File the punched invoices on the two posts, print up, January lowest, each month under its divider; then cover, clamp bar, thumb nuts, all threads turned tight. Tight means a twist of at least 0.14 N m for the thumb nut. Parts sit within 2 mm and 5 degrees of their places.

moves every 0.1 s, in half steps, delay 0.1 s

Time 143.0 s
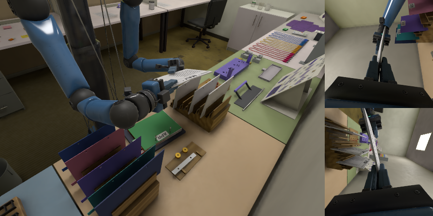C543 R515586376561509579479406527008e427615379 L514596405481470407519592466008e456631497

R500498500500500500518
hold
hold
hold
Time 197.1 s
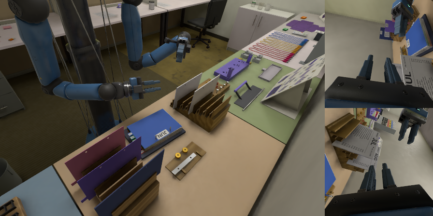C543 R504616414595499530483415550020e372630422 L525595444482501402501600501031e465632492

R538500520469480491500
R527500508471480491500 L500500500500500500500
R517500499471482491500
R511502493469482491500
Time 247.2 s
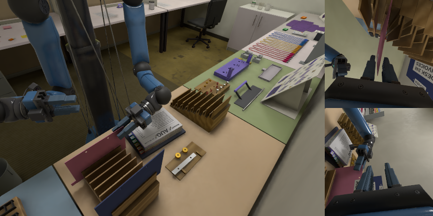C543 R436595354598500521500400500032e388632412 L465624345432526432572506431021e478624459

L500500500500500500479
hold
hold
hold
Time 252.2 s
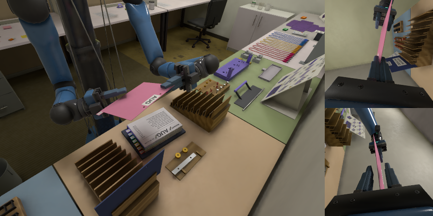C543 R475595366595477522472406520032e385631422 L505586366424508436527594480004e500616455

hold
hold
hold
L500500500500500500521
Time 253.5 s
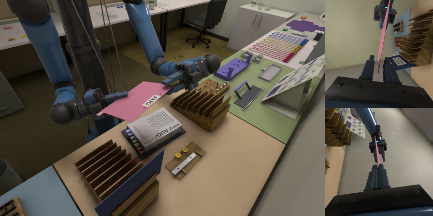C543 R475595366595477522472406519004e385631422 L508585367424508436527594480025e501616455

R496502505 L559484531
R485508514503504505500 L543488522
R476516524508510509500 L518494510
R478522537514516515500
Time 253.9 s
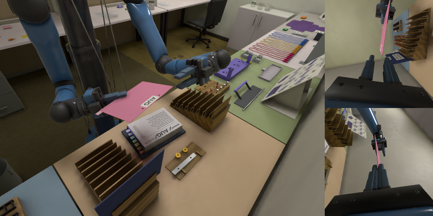C543 R473596368596479519475405518004e384631425 L518583372424508436527594480025e507613456

R489522549517518518500 L497500501501500498500
R518520558519520520500 L496506501507496498500
R546518562519520520500 L496514499511492497500
R554528561516518517500 L497522497518490495500
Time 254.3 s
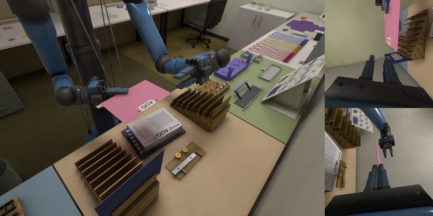C543 R474601380600492503492401508004e373627440 L517584372425511435529594484025e507613456

R555546559514514515500 L495528496523488494500
R547564557509510511500 L491530495525486493500
R536578553 L491532495527484494500
R523590541 L490534497528484492500
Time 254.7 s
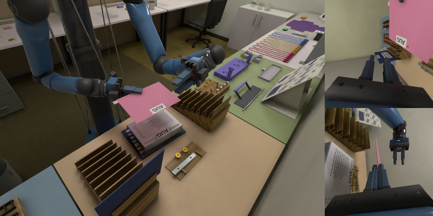C543 R485612392600502493502400500004e357624434 L516590371432526431533594503025e505615457

R509598526 L492536500530484492500
R498594512502500501500 L492536500531482493500
R494582506 L490536497530482492500
R495556503 L492536498530484492500
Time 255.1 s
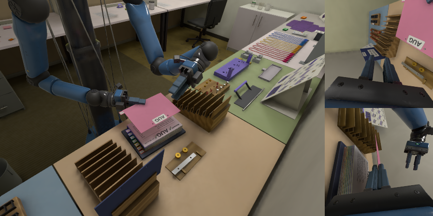C543 R487633397600502493502400499004e353624429 L514598371444546431536589529025e501617457

R497528501 L492532500528484492500
L494524500521488494500
R499500502 L496514501513494498500
L499506502507498498500
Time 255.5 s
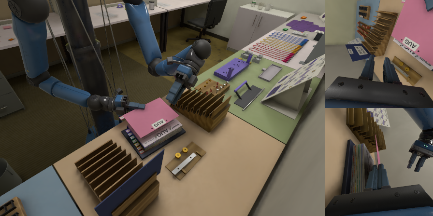C543 R486639398600502493502400499004e354624429 L513604371453560435536580548025e498618456

hold
L500500500500500500500
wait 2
R504500495
R507502490498500499500
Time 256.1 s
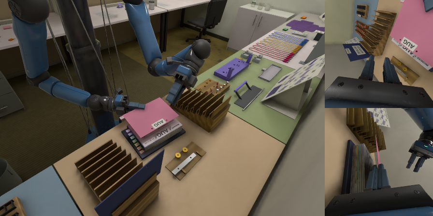C543 R486639398600502493502400499004e353624429 L513605371454562436536579550025e498617456

R514506481 L500498500
R522508471497500501500
R520506477
R510506488
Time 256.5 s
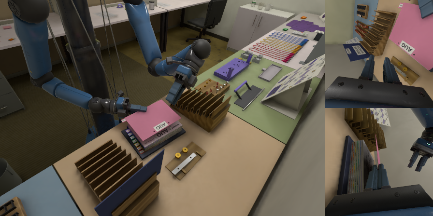C543 R489640394600502493502400500004e358626429 L513605371454562436536579550025e498617455

R501506496
R498508499
R500510500502500501500
R500510500507500504500
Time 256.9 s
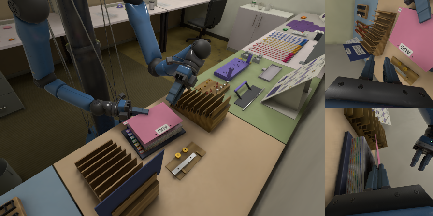C543 R491641392600502493502400501004e360626429 L513605371454562436536579550025e498617455

R502506501508500507500
R502502501510500509500
R501500498510500507500
R499500497506500506513
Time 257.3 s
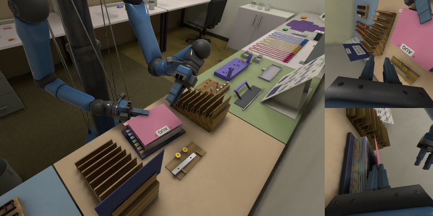C543 R491643392599507493507400495004e361626429 L513605371454562436536579550025e498617455

R500498500
hold
hold
hold
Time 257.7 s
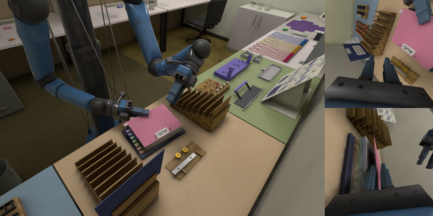C543 R491643392599510493510401492017e361626429 L513605371454562436536579550025e498617455

hold
R485498502 L499500496498500499494
R468496503 L499500491495504496500
R451494504500498500500 L499498483488508490500
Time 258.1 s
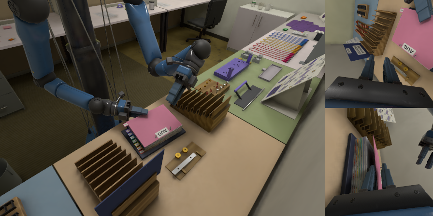C543 R489643392599511493510401492017e360626430 L513605370454561436537579549025e498617455

R444490506 L498496472481512486500
R463482505501498498500 L498496466478516485500
R487472502500498500514 L499498462476518484500
R501448498 L502498461474516482500
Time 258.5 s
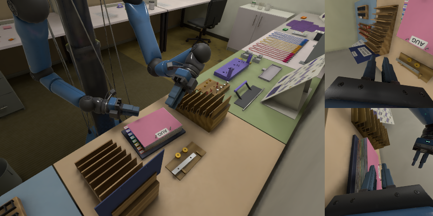C543 R480640393599510495510401491017e354622437 L512604364453557432550580533019e497617454

R506422494500500500500 L502498461474516482500
R512408489 L499496464476516482500
R519404481 L498496466476516482500
R515404473499498497500 L499496464476516482500
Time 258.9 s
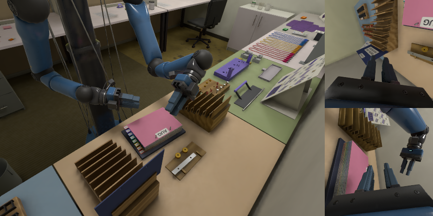C543 R481623391599511495510401492031e355623437 L512604355451550428564576510019e498615451

R504408468496496492500 L501496463476516482500
R480422458490492486500 L501498463476516482500
R457440451484488483500 L499498464476518484500
R446462445480484477500 L497496463474518483500
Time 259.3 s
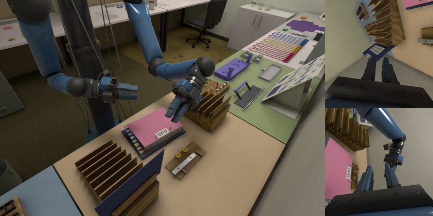C543 R480604382600504499504400497031e366626437 L512604347448544427573567488019e499613448

R442482444479484475500 L497496463474516482500
R438490443479484475500 L499496464476516482500
R440494444481484475500 L499498464476516482500
R445496449482486478500 L499498464476516482500
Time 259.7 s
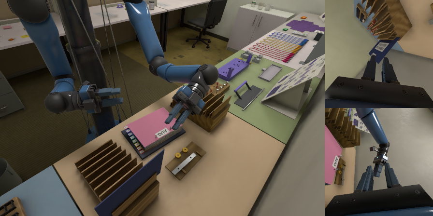C543 R466600370598487512485402512031e380629436 L512603339443537426578552466019e501609444

R452496458485488481500 L499498464476516482500
R470498474491492489500 L499496464474516482500
R489500488495496494500 L498496466474518482500
R497500497 L498496466476518482500
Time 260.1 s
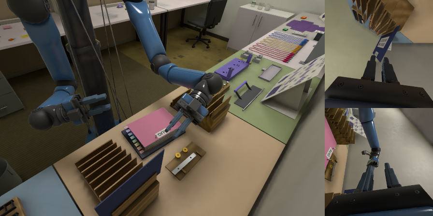C543 R458599362595477521473406520031e386631427 L512602331438531427578533448019e503603438

L498496466476516482500
L497498468476514482500
L498498472479514485500
L500498481486510490500
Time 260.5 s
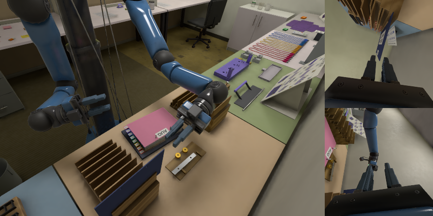C543 R458599362595476522472406520031e387631426 L511602323433527430574512434019e506595431

L499498489494504494500
L499500496497502497500
hold
hold
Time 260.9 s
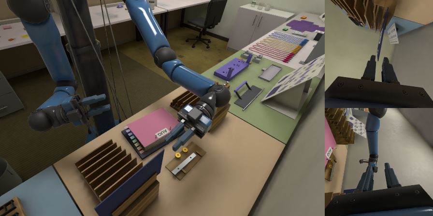C543 R458599362595476522472406520031e387631426 L511602321431526432571506430019e507589428

hold
L492504493
L483508482
L465512466
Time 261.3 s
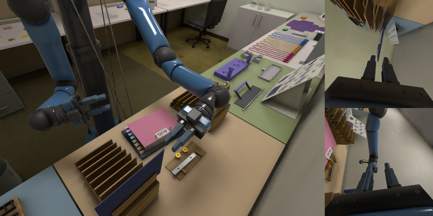C543 R458599362595476522472406520031e387631426 L510602320432526432572506430019e507589428

L452516454
L460514460
L476508476
L490504491
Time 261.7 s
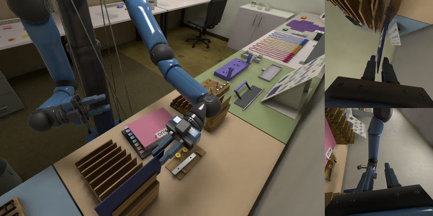C543 R457599362595476522472406520031e387631426 L502605311431526432571506430019e504584422

R501498503
hold
L500498500500498500480
hold
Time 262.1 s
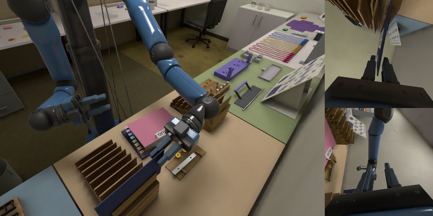C543 R458599362595476522472406520031e387631426 L501606311432526432572506431019e503582421

hold
hold
hold
hold
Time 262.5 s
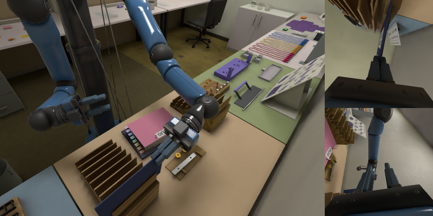C543 R458599362595476522472406520031e387631426 L501606311432526431572506431006e503583421

hold
hold
L501490503
L505476504
L509446505
